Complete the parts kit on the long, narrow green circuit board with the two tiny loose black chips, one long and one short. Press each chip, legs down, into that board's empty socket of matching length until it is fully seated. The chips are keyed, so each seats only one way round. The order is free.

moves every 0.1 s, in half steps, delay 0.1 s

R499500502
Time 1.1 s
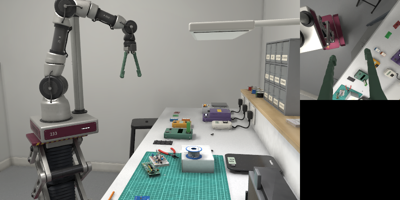C509 R473529628501600500583499556096e391438607

R508502498
R520508489
R539514475498500499500
R558520462497498497500
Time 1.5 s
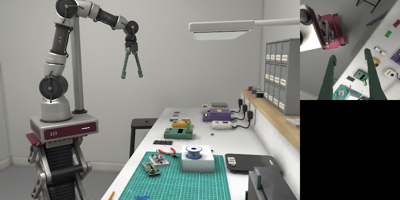C509 R478531624501600500583499556096e395438606

R573528454495498495500
R581532447492496494500
R584532444492496492500
R582530443492496492500
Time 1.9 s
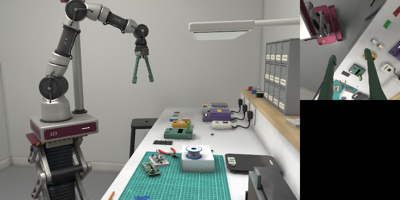C509 R495538613505600495582499558096e409443605

R584530442492496492500
R584530444492496492500
R584532442491496490500
R584532444491496490500
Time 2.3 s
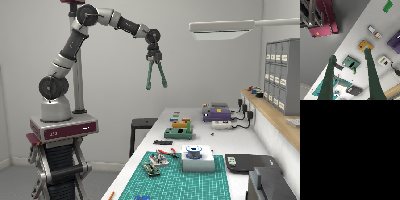C509 R514545600510599490580498560096e423450602

R583530445492496492500
R583530445492496492500
R583532445492496492500
R584530444491496490460
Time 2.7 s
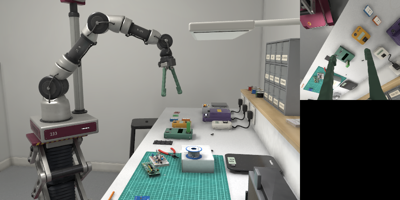C509 R530551589514598485578498563096e434458600

R583530445491496490460
R583530445492496492460
R583532445492496492462
R583534447489496490500
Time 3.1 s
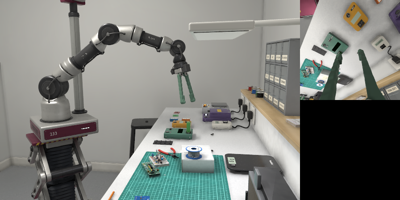C509 R549558576519596480576499565048e448471596

R578542450489496490500
R569554455492496492500
R552572463492496492500
R537586476490496492500
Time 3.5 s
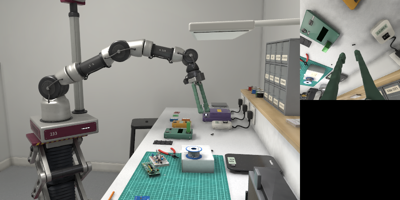C509 R566569564524594474574499567031e461492593

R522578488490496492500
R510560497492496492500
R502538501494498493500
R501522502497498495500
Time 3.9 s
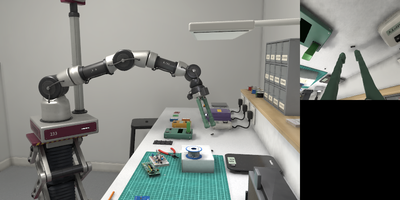C509 R571585561529590469573501569031e466503594

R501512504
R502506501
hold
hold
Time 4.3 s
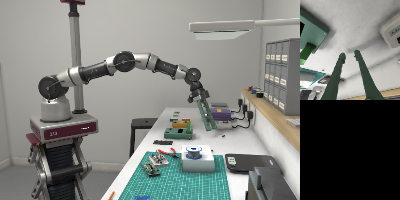C509 R572587561530590468572500569031e466505594

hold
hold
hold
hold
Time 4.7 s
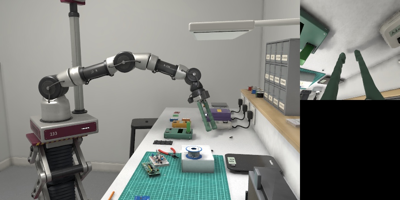C509 R572587561530590468572500569031e467505594

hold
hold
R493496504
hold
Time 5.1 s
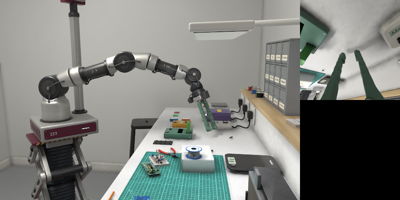C509 R572587561530590468572500569031e467505594

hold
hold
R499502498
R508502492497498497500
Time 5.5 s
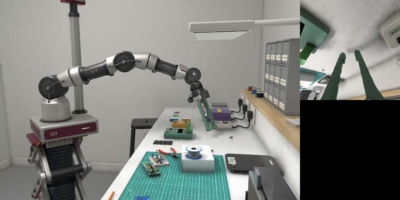C509 R572587561530590468572500569031e466505594

R526504483491492488500
R543504474485486481500
R554504469479484477500
R558502468476482471500
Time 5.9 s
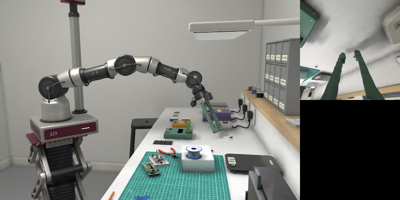C509 R581588555541584464567499574031e468509593

R546502477476484473500
R531498485480488480500
R519498493488492487500
R510498497494496493500
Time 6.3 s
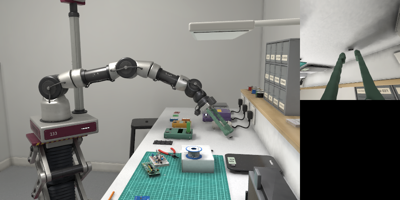C509 R591589550558570458559500581031e469514595

R502496499
R499498502
hold
hold
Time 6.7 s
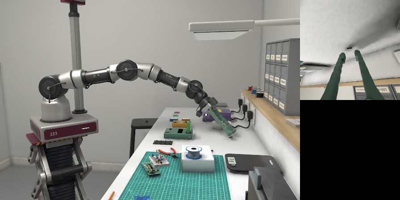C509 R593589549559569457559500581031e470516595

hold
R492508508499500498493
R494520510
R494522508
